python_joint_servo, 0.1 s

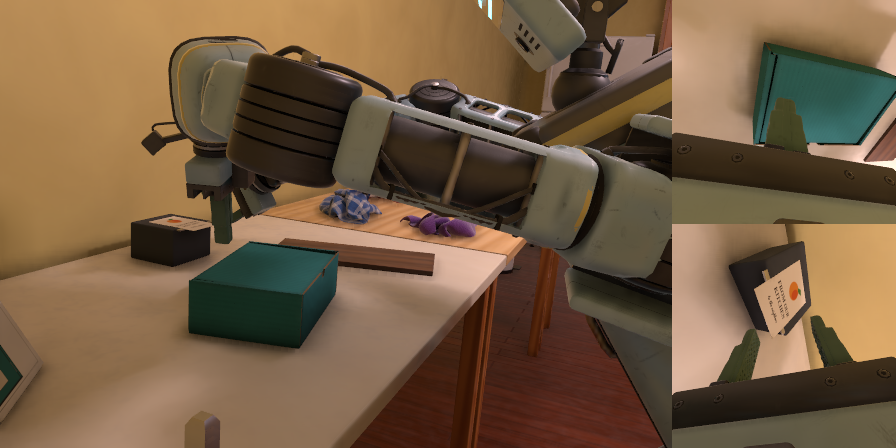R joints 140 25 -121 81 47 -59 0, 767 -218 900, 80 -24 -55, 55 -8 83, 59. L joints 138 25 -95 80 -72 82 -119, 593 88 930, 2 -22 -98, 11 -97 22, 0. Torso joints 302. Base. Camera 197 850 1135, 28 -94 -21, -95 -30 6
right.servo_j([2.449, 0.431, -2.110, 1.409, 0.826, -1.022, -0.001])
right.gripper.move(0.059)
left.servo_j([2.401, 0.437, -1.653, 1.392, -1.251, 1.440, -2.083])
left.gripper.move(0.000)
torso.move(0.302)
base.move(0.000, 0.000, 0.000)

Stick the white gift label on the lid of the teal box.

right.servo_j([2.420, 0.407, -2.106, 1.349, 0.826, -0.998, -0.014])
left.servo_j([2.400, 0.436, -1.653, 1.389, -1.251, 1.440, -2.085])
